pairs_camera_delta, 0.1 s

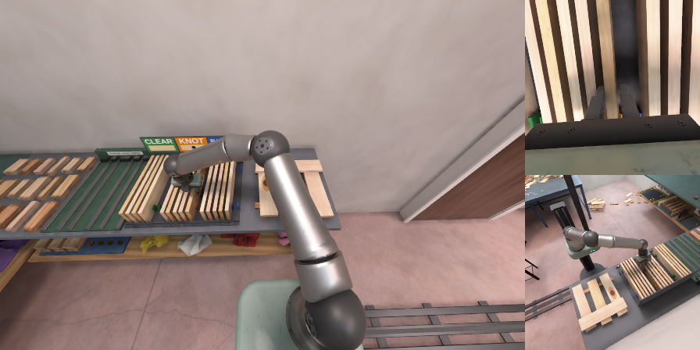R -317 64 822, -6 43 90, 100 1 6, 21. Base. Camera 738, 0 -67 -74

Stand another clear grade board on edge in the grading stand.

position x=+2 y=-15 z=-17 rotation rx=+0.0 ry=+0.0 rz=+0.4
